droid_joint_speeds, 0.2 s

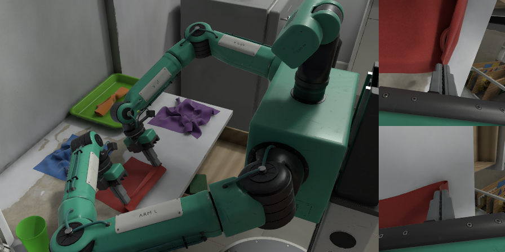R joints 93 15 -113 87 -56 80 -27, 490 -16 789, -52 0 -86, -86 1 52, 2. L joints 74 36 -87 94 103 -101 -30, 501 167 789, -51 0 -86, -86 0 51, 2. Torso joints 538. Base. Camera 14 796 1692, 31 -72 -62, -91 -40 1

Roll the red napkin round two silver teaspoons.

[-0.12, -0.06, 0.01, -0.25, 0.11, 0.16, -0.16, 0.97, -0.06, -0.10, -0.02, -0.26, 0.11, -0.10, -0.14, 0.97, 0.000, 0.000, 0.000, 0.00]
